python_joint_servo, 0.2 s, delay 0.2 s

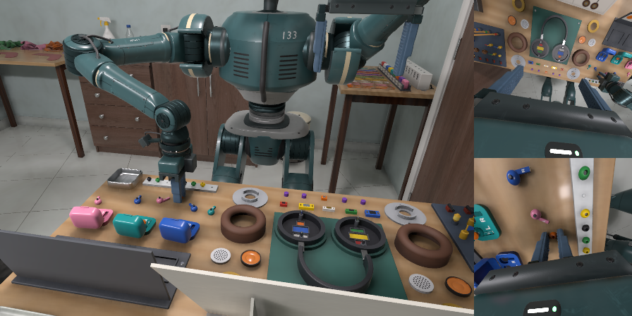R joints 93 45 -112 115 -97 71 -19, 394 -175 815, 0 -1 -100, -100 0 0, 18. L joints 136 26 -118 72 -50 99 -141, 494 175 1168, 0 0 -100, 0 -100 0, 110. Torso joints 342. Base. Camera 1017 75 1268, -87 -15 -47, -17 99 1
right.servo_j([1.625, 0.783, -1.956, 2.012, -1.694, 1.247, -0.327])
right.gripper.move(0.018)
left.servo_j([2.376, 0.452, -2.061, 1.260, -0.877, 1.724, -2.461])
left.gripper.move(0.110)
torso.move(0.342)
base.move(0.000, 0.000, 0.000)

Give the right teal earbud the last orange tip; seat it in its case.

right.gripper.move(0.000)
